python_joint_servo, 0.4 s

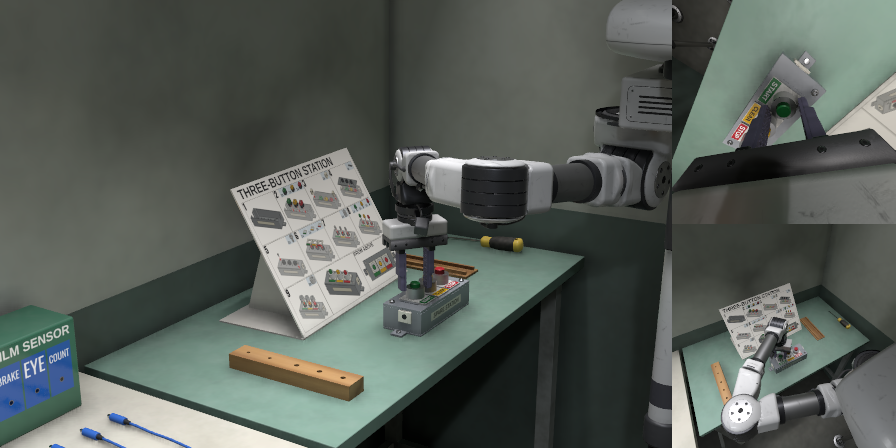R joints -81 96 93 129 87 84 171, 596 103 83, -1 0 -100, 64 77 -1, 39. Torso joints 629. Camera -208 1552 675, 54 -80 -28, -83 -56 -1
arm.servo_j([-1.405, 1.681, 1.631, 2.254, 1.512, 1.457, 2.991])
arm.gripper.move(0.039)
torso.move(0.629)

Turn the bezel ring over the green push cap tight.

arm.servo_j([-1.406, 1.708, 1.632, 2.256, 1.496, 1.440, 2.369])
